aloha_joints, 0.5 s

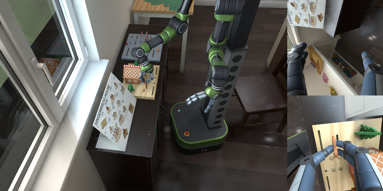R joints -25 16 69 31 -104 43, 479 34 915, 14 14 -98, 94 -34 9, 2, tips 0 -11 144, 12 9 146, -12 8 146. L joints 71 -24 137 0 -105 -71, 250 450 1090, 68 10 -73, -74 8 -67, 126, tips 0 75 145, 12 -74 147, -12 -74 147. Torso joints 819. Base. Camera 631 1220 2161, -7 -65 -76, -98 17 -5
[1.236, -0.418, 2.390, 0.000, -1.835, -1.236, 1.00, 0.000, 0.075, 0.145, 0.012, -0.074, 0.147, -0.012, -0.074, 0.147, -0.431, 0.273, 1.205, 0.542, -1.809, 0.742, 0.02, 0.000, -0.011, 0.144, 0.012, 0.009, 0.146, -0.012, 0.008, 0.146, 0.819, 0.000, 0.000, 0.000]

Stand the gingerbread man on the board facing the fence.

[1.238, -0.418, 2.390, 0.001, -1.836, -1.238, 1.00, 0.000, 0.075, 0.145, 0.012, -0.074, 0.147, -0.012, -0.074, 0.147, -0.410, 0.325, 1.072, 0.529, -1.746, 0.678, 0.00, 0.000, 0.001, 0.140, 0.012, 0.001, 0.142, -0.012, -0.002, 0.142, 0.819, 0.000, 0.000, 0.000]
